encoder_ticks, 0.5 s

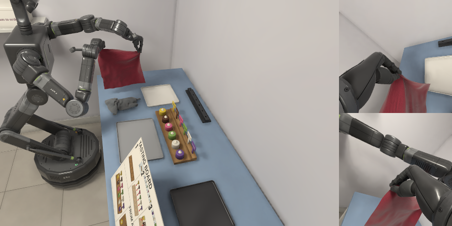R joints 50 34 -19 125 93 -70 -9, 374 -47 1144, 13 59 -80, 18 77 61, 0, tips 17 43 124, 24 49 125, 6 47 125, -10 43 56, -22 42 51. L joints 105 -9 -86 47 51 -98 85, 634 -25 1121, 14 9 -99, -81 -57 -17, 0, tips 14 -41 125, 24 -47 125, 6 -51 126, -11 -43 56, -22 -42 51. Torso joints 290. Base. Camera 427 -1374 1770, 24 72 -66, 96 -26 7
2622,2435,1837,3468,3109,1254,1946,0,17,43,124,24,49,125,6,47,125,-10,43,56,-22,42,51,3245,1948,1073,2588,2624,931,3011,0,14,-41,125,24,-47,125,6,-51,126,-11,-43,56,-22,-42,51,290,0,0,2048

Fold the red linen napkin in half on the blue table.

2623,2418,1823,3453,3119,1252,1921,0,19,76,105,17,31,116,4,32,115,-10,42,56,-21,41,51,3224,1854,1075,2398,2620,906,3040,0,20,-78,105,18,-33,118,4,-32,115,-11,-43,55,-21,-41,52,290,0,0,2048
